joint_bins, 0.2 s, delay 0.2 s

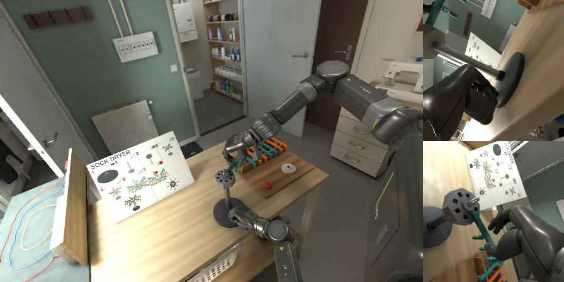R joints 110 42 -112 116 54 -66 61, 497 -153 245, 16 -23 -96, 94 34 8, 26, tips 14 26 124, 24 68 125, 6 67 125, -10 41 61, -22 39 55. L joints 14 6 -58 94 -51 -59 45, 459 -29 20, 63 22 -74, -75 41 -52, 0, tips 21 -44 80, 17 -51 125, 6 -43 75, -10 -40 66, -22 -38 60. Torso joints 385. Base. Camera 168 351 758, 55 -62 -56, -81 -57 -15

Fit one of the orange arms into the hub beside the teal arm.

129 154 129 122 147 154 72 70 128 128 128 127 127 128 128 128 128 128 128 129 128 128 128 128 128 128 128 128 128 128 0 128 128 128 128 128 128 128 128 128 128 128 128 128 128 128 128 128 128 128
